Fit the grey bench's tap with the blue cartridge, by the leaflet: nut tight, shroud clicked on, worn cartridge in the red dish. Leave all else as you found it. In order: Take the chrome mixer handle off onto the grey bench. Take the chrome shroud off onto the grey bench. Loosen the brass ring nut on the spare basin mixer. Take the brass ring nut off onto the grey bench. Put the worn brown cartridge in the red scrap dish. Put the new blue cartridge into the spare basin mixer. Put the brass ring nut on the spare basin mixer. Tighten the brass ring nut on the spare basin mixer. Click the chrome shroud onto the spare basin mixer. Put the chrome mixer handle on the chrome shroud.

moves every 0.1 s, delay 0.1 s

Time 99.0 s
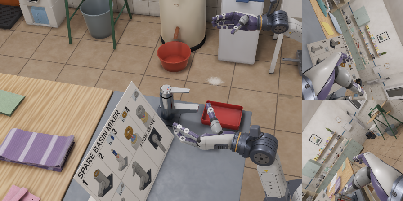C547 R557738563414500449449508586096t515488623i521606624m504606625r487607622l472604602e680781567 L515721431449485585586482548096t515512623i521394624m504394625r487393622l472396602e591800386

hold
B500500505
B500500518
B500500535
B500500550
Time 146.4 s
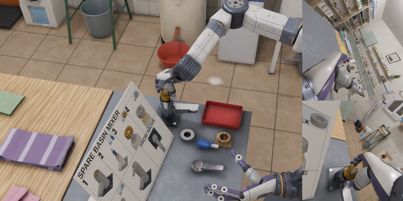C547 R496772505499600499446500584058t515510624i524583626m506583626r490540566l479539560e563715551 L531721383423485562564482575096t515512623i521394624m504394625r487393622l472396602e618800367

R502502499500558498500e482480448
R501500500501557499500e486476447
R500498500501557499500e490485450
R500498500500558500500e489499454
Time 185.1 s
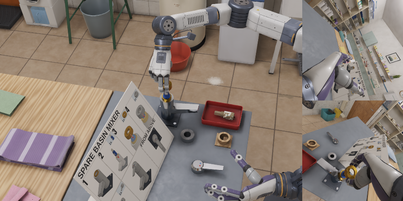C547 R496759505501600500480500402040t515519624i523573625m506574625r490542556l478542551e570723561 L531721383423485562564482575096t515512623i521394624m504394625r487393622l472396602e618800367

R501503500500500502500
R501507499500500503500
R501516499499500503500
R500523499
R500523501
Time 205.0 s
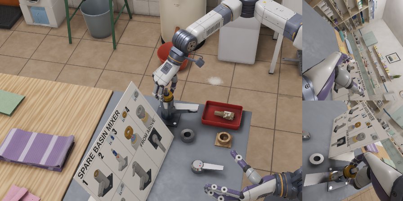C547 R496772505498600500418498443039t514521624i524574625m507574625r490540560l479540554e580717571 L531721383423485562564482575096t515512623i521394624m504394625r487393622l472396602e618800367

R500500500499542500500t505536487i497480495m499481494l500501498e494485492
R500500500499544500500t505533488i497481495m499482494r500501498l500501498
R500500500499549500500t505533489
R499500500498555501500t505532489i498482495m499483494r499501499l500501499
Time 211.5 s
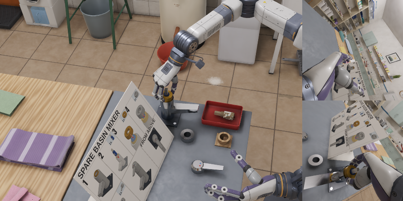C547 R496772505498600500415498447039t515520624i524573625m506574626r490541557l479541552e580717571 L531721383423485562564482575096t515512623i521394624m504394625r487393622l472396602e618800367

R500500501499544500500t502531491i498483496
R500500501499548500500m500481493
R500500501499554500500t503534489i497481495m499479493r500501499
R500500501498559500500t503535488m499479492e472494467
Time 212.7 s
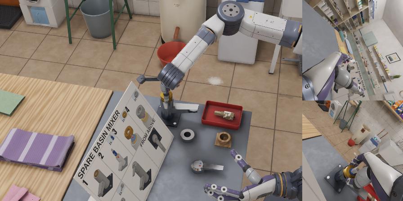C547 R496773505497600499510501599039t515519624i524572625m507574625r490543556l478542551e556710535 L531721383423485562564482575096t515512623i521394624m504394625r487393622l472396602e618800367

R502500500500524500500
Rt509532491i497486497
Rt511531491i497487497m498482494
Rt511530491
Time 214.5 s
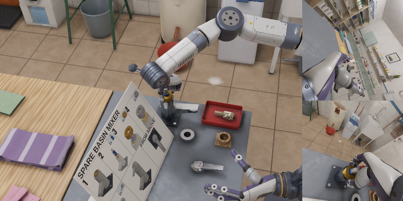C547 R496772505497600500554502584045t512516624i526574625m506576626r490543556l478542551e553707523 L531721383423485562564482575096t515512623i521394624m504394625r487393622l472396602e618800367

R499483500t502493500i498509500m500507500r500497505l500498505
R500477500t501499500r500499506l500499503
R499470497500498500500i499500500r500500504l500500502e503482495
R497464493501495500500t501500500i500501500m500502500r500500504l501500502e505475488
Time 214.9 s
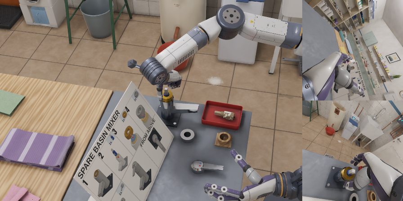C547 R496766505497600500554502584065t514507625i524586625m506586626r490540561l478539556e553705523 L531721383423485562564482575096t515512623i521394624m504394625r487393622l472396602e618800367

R494463482501491500500t501496500i500504500m500504500e504476478
R491466468501489499500r500500502e502484465
R495481456500487499500t500497500l500500502
R502499451500486499500r500500501
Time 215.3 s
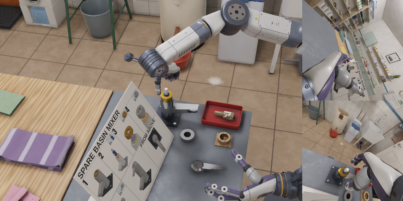C547 R494752499498600500545501589070t515505625i524589625m506589626r490540565l479539557e554696515 L531721384423485562564482575096t515512623i521394624m504394625r487393622l472396602e618800367

R513518457500486499500
R522531466501485499500
R528539477500485500500e500501509
R531542485500485500500
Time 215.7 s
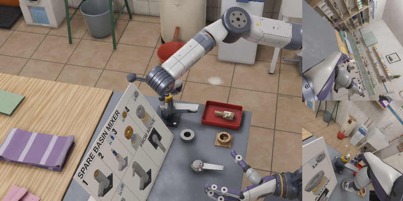C547 R497757481499600500527500596071t515504625i524590625m506589626r490540566l478539559e554697507 L531721383423485562564482575096t515512623i521394624m504394625r487393622l472396602e618800367

R530545492500486499500
R528548495500486499500
R523548498500487499500
R518545500500489499500e496516505
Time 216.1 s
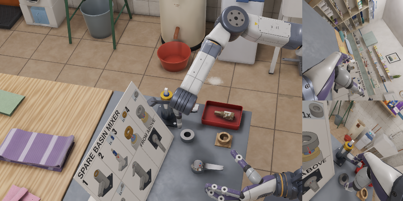C547 R509774476499600501507499600071t515504625i524590625m506589626r490540566l478539559e553700512 L531721383423485562564482575096t515512623i521394624m504394625r487393622l472396602e618800367

R511537501500492499500e497513501
R505525500500495499500
R502515500
R501509500500499500500
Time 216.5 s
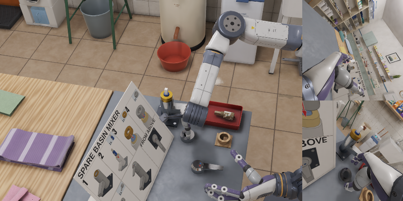C547 R514789476500600501495499600071t515504625i524590625m506589626r490540566l478539559e552705513 L531721383423485562564482575096t515512623i521394624m504394625r487393622l472396602e618800367

R500505500
R500503500499499500500
hold
hold
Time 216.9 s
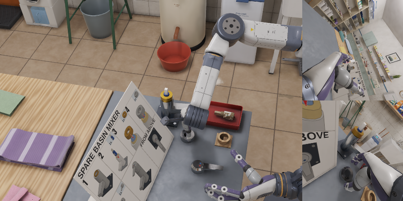C547 R514792476500600500494500600071t515504625i524590625m506590626r490540566l478539559e552707513 L531721383423485562564482575096t515512623i521394624m504394625r487393622l472396602e618800367

hold
R500505500
R500510501e498511502
R500517501e497519503
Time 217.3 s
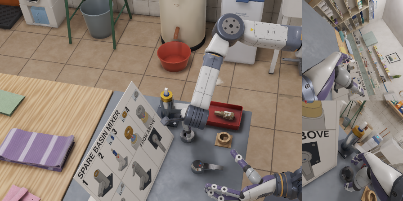C547 R514793476500600500493500600071t515504625i524590625m506590626r490540566l478539559e552707514 L531721383423485562564482575096t515512623i521394624m504394625r487393622l472396602e618800367

R500520501t500505500i500494500m500494500e497520501
R501518500t500511500i500488500m500488500
R500512499500500501500t500511500i500488500m500488500
R500505500t500510500i500488500m500487500
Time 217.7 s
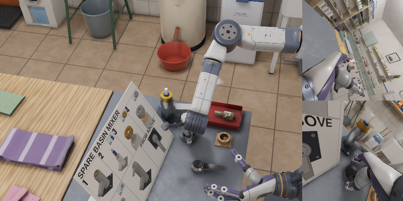C547 R514800476500600500493500600057t515510625i524582626m506582626r490540566l478539559e551714514 L531721384423485562564482575096t515512623i521394624m504394625r487393622l472396602e618800367

R500502500t500510500i500495500m500494500
Rt500502500i499499500m500498499
Rt501511499i499496499m500496498r500500498l501500499
Rt501519497i499492499m500491497r500500497l501500497
R500497500t501521496i499490498m500490497
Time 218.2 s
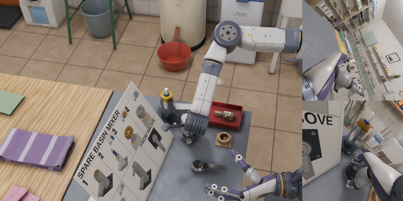C547 R514801476500600500493500600049t515514625i524577625m506577626r490540565l479539559e550715514 L531721383423485562564482575096t515512623i521394624m504394625r487393622l472396602e618800367

R500492501500498500500t501523496i499488498m499487497r500500497
R499481502500496500500i499487498r500500497l501501498
R498470503500492500500l501501498
R496460506500488500500i499488498m500487497r500500497l500501498
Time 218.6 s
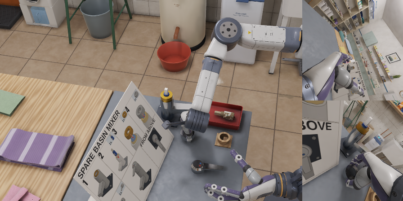C547 R514796477500600500490500599047t515514625i524576625m506576625r490540562l479540555e551713515 L531721383423485562564482575096t515512623i521394624m504394625r487393622l472396602e618800367

R494453510501485500500e509466519
R492451513501483500500r500501497l500500498e512464522
R490452515500482500500
R488454518500481499500r500501498l500501498
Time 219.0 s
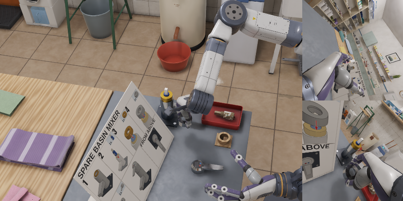C547 R511778481499600501469499595047t515514625i524575625m506576626r490540559l479540553e554700522 L531721383423485562564482575096t515512623i521394624m504394625r487393622l472396602e618800367

R486456520500481499500
R485458522500481500500r499501498
R484459524500481500500e520481532
R482463527500481500500e520485532
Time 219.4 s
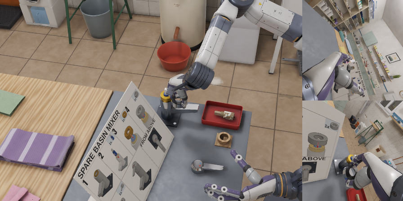C547 R506761489500600500445500584047t515514625i524575625m506576626r490541557l478541552e561691534 L531721383423485562564482575096t515512623i521394624m504394625r487393622l472396602e618800367

R478467533500481500500e520491533
R478485533500482501500r500502499l500501499
R481511528500483501500
R487530518501487500500
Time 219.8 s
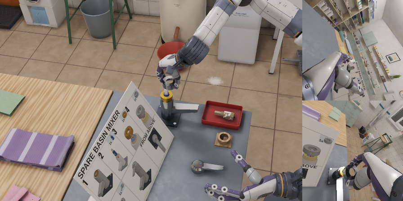C547 R499751502500600500426500567047t515514625i524575625m506576626r490543556l478542551e569688547 L531721383423485562564482575096t515512623i521394624m504394625r487393622l472396602e618800367

R494534509501492500500
R498528502
R500520500e498506501
R501512499
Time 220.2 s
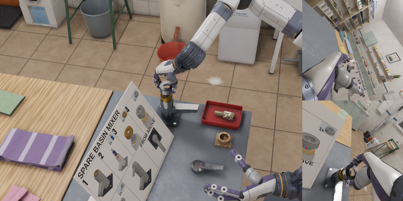C547 R496763505500600501420500559047t515514625i524575625m506576626r490543555l478542551e569694552 L531721383423485562564482575096t515512623i521394624m504394625r487393622l472396602e618800367

R500507499
R500505500
hold
R500501500
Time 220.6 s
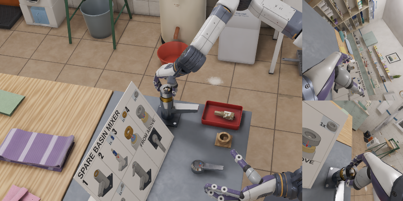C547 R496766505500600501420499559047t515514625i524575625m506576626r490543555l478542551e568695551 L531721383423485562564482575096t515512623i521394624m504394625r487393622l472396602e618800367

hold
R500500500500499500500
hold
hold
R499503499499500499500
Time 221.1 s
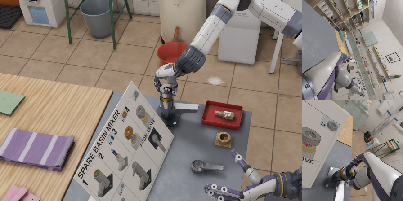C547 R496766505500600501419499559047t515514625i524575625m506576626r490543555l478542551e569696552 L531721383423485562564482575096t515512623i521394624m504394625r487393622l472396602e618800367

R498506499
R498508499499500499500
R499508500
R500505500
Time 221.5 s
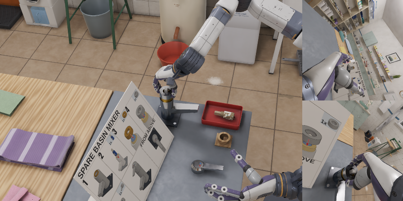C547 R496769505501600500419501559047t515514625i524575625m506576626r490543555l478542551e568697551 L531721383423485562564482575096t515512623i521394624m504394625r487393622l472396602e618800367

hold
hold
R500504500t503528494i498486498m500485496r500500501
R500509500t504542487i497479495m500479493l500499501
R500512500t505545484i497477494m499477492
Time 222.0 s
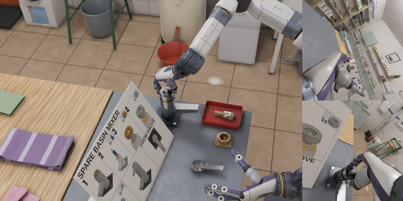C547 R496770505501600499419501559047t515514625i524575625m506576626r490543556l478542551e568698551 L531721383423485562564482575096t515512623i521394624m504394625r487393622l472396602e618800367

R500513500t504547483i497475493m499476491
R500512500r500500499l501500500
R501516500
R500517500e497503497
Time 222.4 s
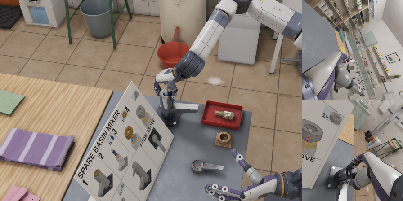C547 R496772505500600499419500559046t515515625i523575625m506576625r490543556l478541551e567699551 L531720383423485562564482575096t515512623i521394624m504394625r487393622l472396602e618800367

hold
R501511500
R501506500
R500502500
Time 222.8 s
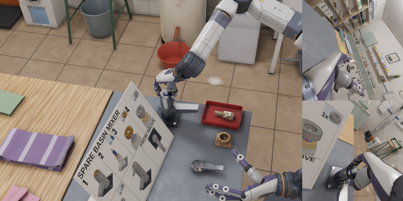C547 R496773505499600500419500559046t515515624i523575625m506576625r490543556l478541551e567699551 L532721383423485562564482575096t515512623i521394624m504394625r487393622l472396602e618800367

R501499500
R501498500t505545484
Rt504544485i498477494
R501498500
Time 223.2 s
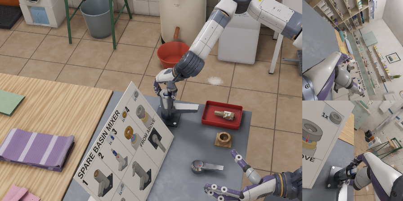C547 R496772505501600500419501559046t515515625i523575625m506576625r490543556l478541551e567698551 L531721383423485562564482575096t515512623i521394624m504394625r487393622l472396602e618800367

Rt504542486i498478494m500478492
hold
Rt503541487m500478493
hold
Rt501522496i499489498m499489497
R500499499t500501500i499500500m499500500
Rt500498500i500502500m500502500
Rt500496500i500504500m500504500
R501496500t500491499i500510500m501510499r500499502l500499502
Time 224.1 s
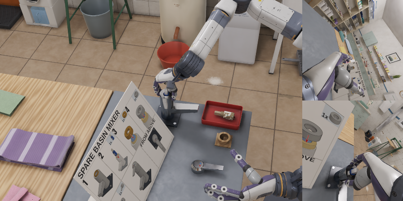C547 R496772505501600500419501559050t515513625i523577626m506577626r490543556l478541551e567698551 L531721384423485562564482575096t515512623i521394624m504394625r487393622l472396602e618800367

R500490500t500487499i500516499m500517499r500500504l501497503
R500483501t500492500i500510500m500510500r500499505l500498505
R500478501t500497500m500504500r500497505l500499503
R502474496500502500500t500502500m500498500r500497504l500500502e504486497
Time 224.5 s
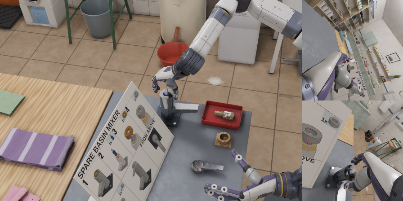C547 R496768505501600500419501559075t515502624i523591625m506592625r490543559l479539554e568697552 L531721383423485562564482575096t515512623i521394624m504394625r487393622l472396602e618800367

R506471488500505500500t500502500r500498503l501500502
R511476475500508500500t500505500i500498500m500498500r500500503l501500504
R516487462500511500500t501514500i500494500m500494499r500501501l501500502
R519500453501514500500t500505500i500499500m500498500r500501502l500500502e484491459
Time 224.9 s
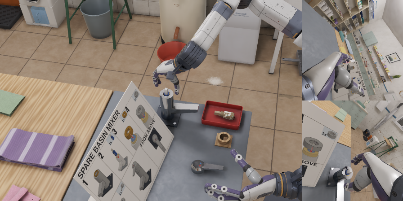C547 R498758500501600499423501563071t515504624i523590626m506590625r490540564l479539557e568692548 L531721384423485562564482575096t515512623i521394624m504394625r487393622l472396602e618800367

R521509451501515499500t500498500r500500501e482495453
R521515453500515499500i500502500e483500453
R520518455500515500500m500501500
R520521455500516500500
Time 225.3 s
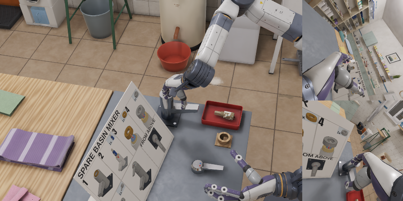C547 R505760481501600500437501577066t515507624i523588626m506588625r490540566l479539559e561690532 L531721383423485562564482575096t515512623i521394624m504394625r487393622l472396602e618800367

R519522456500516500500
R519524456500516500500
R518526457500516500500e492519452
R518528458500515500500e495520452
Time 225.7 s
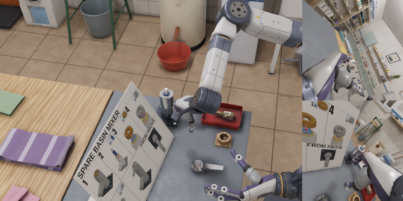C547 R512769464500600500455500589068t515506624i523588626m506588625r490540566l479539559e555695513 L531721383423485562564482575096t515512623i521394624m504394625r487393622l472396602e618800367

R518530460500514500500e497524454
R517531464500513500500e498529461
R514531470499511500500e497538471
R509527478499508500500e497539480
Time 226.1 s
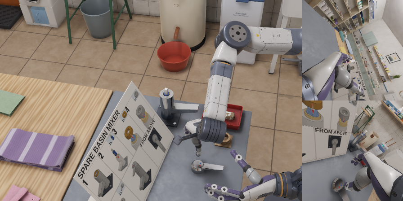C547 R518780447500600500474500597068t515506624i523588626m506588625r490540566l479539559e552705495 L531721383423485562564482575096t515512623i521394624m504394625r487393622l472396602e618800367

R505520488499505500500e498529490
R502512495500503500500e499519495
R501507498e499514499
R501504499500501500500e499511501 Le499500500
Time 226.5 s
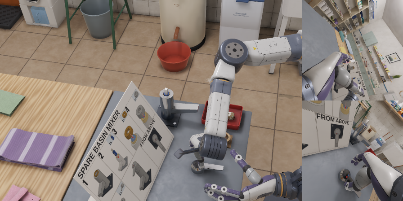C547 R521789441500600500483500598068t515506624i523588626m506588625r490540566l479539559e551717489 L531721383423485562564482575096t515512623i521394624m504394625r487393622l472396602e618800367

R500502500e499509502
hold
hold
hold
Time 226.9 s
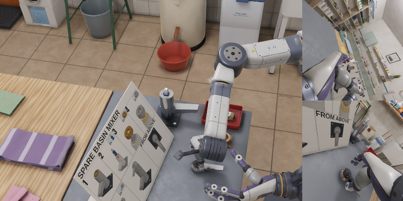C547 R521790441500600500484500599068t515506624i523588626m506588625r490540566l479539559e551720490 L531721383423485562564482575096t515512623i521394624m504394625r487393622l472396602e618800367

R500504500
R500508500e499510501
R500514499e500520501
R500518499e501525503
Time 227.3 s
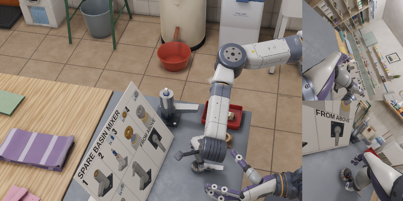C547 R521791441500600500484500599068t515506624i523588626m506588625r490540566l479539559e551722490 L531721383423485562564482575096t515512623i521394624m504394625r487393622l472396602e618800367

R500519500e501523501 Le500500500
R500517500t500507500i500495500m500494500e502518502
R500513500t500513500i500489500m500488500e501514500
R500508500i500489500m500488500e501510501
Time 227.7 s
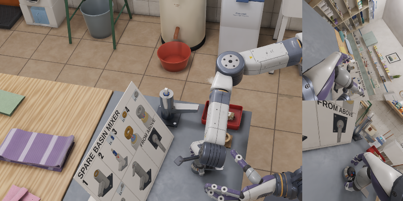C547 R521798441500600500484500599066t515507624i523588626m506587625r490540566l479539559e551731490 L531721383423485562564482575096t515512623i521394624m504394625r487393622l472396602e618800367

Rt500511500i500489500m500488500e501507502
R500501500t500498500i500492500m500493500
Rt500505499i500498499m500498499r500500499l500500499
Rt501515497i499496499m500496498r500500497l501500498
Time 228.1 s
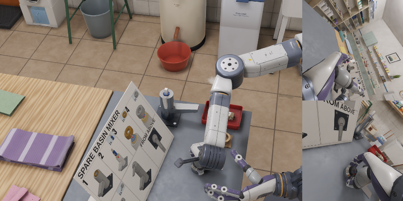C547 R521800441500600500484500599045t515516625i524576626m506575626r490540566l479539559e552734490 L531721383423485562564482575096t515512623i521394624m504394625r487393622l472396602e618800367

Rt502524495i499495498m500495497l501500497
R500497500t502521496i499493499m500493498r500500497
R500491501t502521496i499488498m500489497r500500497l501501497
R499481502t501520496m500488497r500500497
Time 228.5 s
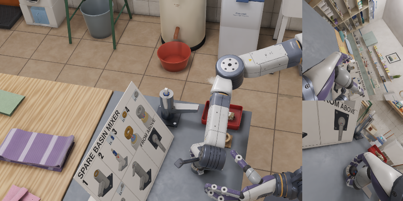C547 R521800441500600500484500599044t515519624i523577625m506577625r490540563l479539557e552734490 L531721383423485562564482575096t515512623i521394624m504394625r487393622l472396602e618800367

R498471505r500500497l500500498e496480507
R495461511r500500497l500500498e495465513 Le498501499
R491455520500499500500e496451517
R488453528e499442522
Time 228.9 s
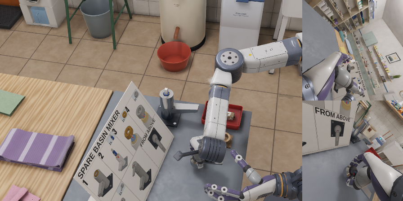C547 R520790443500600500483500599043t515518624i524576625m507575625r490540559l479539554e551727493 L531721383423485562564482575096t515512623i521394624m504394625r487393622l472396602e617800367

R486457535t501521496r500501498l500501498e503443526
R483461540e505453530
R481465543e507460532
R480469545i499489498r499501499l500501499e508468534
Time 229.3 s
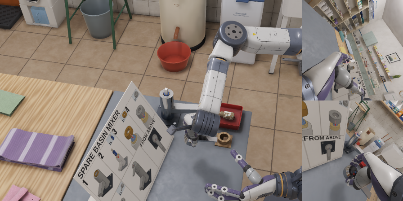C547 R515773456500600499482500598043t515518624i523576625m507575625r491541557l479540552e552705503 L531721383423485562564482575096t515512623i521394624m504394625r487393622l472396602e618800367

R480473546e510471532
R480476548501499500500e511475532
R479479549r500502499l500501500e510482532
R478482550e509489533
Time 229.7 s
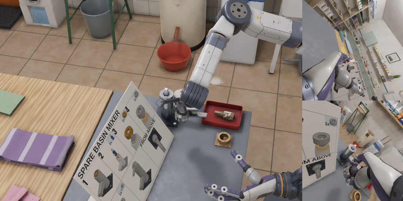C547 R508762474500600499482501598043t515518624i524576625m507575625r490541556l478541551e556693516 L531721383423485562564482575096t515512623i521394624m504394625r487393622l472396602e618800367

R478486551e509495533
R479490549e508498530
R481495544e507501525
R485500533e504503518
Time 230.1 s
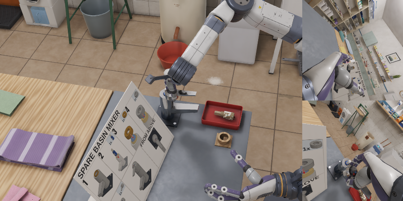C547 R500756495500600500482500598043t515518624i524576625m507575625r490543556l478542551e560690529 L531721384423485562564482575096t515512623i521394624m504394625r487393622l472396602e618800367

R491504520e502503511
R496505509
R498504504
R499503502
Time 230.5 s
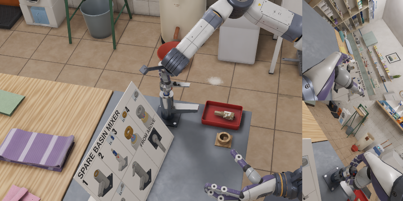C547 R496757504500600500482500598043t515518624i524576625m507575625r490543556l478542551e561691534 L531721384423485562564482575096t515512623i521394624m504394625r487393622l472396602e618800367

hold
hold
hold
R500502500500499499500
R500506499499498497500
